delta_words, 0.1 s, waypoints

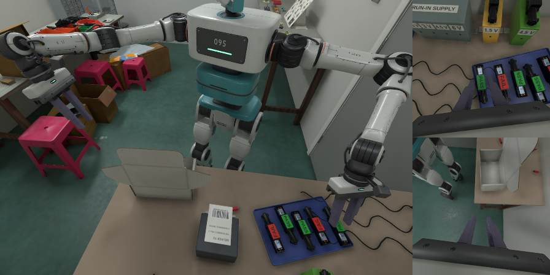R -420 455 498, 30 95 -8, -25 0 -97, 30. L 447 640 230, 4 93 -37, -99 0 -11, 39. Base. Camera 690, 1 73 68, 100 -1 0

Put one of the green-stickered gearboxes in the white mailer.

R right 0 L right 1 down 20 near 8 cw 1 B500500500
